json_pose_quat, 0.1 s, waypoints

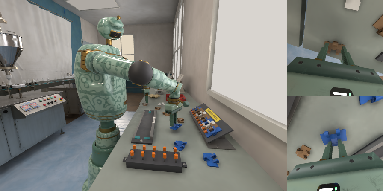R 472 -158 42, 1 1 -100, -56 -83 -1, 19. L 260 347 40, -1 0 -100, 17 -99 0, 42. Base. Camera 405 -892 365, -13 97 -21, 99 13 -2
{"right": {"position": [0.472, -0.158, 0.042], "rotation": [0.005, -0.957, 0.291, -0.004], "gripper": 0.019}, "left": {"position": [0.260, 0.347, 0.040], "rotation": [0.002, -0.996, -0.085, 0.003], "gripper": 0.042}, "base": [0.000, 0.000, 0.000]}

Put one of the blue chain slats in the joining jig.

{"right": {"position": [0.441, -0.120, 0.051], "rotation": [0.006, -0.996, 0.091, -0.002], "gripper": 0.011}, "left": {"position": [0.260, 0.348, 0.041], "rotation": [0.000, -0.997, -0.083, -0.002]}}
